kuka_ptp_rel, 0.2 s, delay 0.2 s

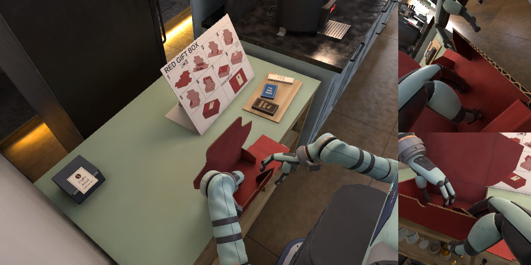R joints -5 12 -23 132 34 -71 63, 369 -62 34, 10 63 -77, 99 -8 7, 40, tips 12 13 105, 18 66 105, 3 65 105. L joints 36 20 -28 99 85 -97 -19, 450 31 16, 13 -2 -99, 3 100 -1, 40, tips 12 -12 105, 18 -64 106, 3 -65 105. Torso joints 221. Base. Camera 237 406 853, 42 -47 -78, -80 -60 -7

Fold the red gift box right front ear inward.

R: PTP_REL {A1 2.01, A2 1.53, A3 2.29, A4 -1.24, A5 3.11, A6 0.02, A7 -0.09}
R: GRIP(39.6)
L: GRIP(39.5)
L: SET_index({index_x 0.2, index_y -0.2, index_z -1.0})
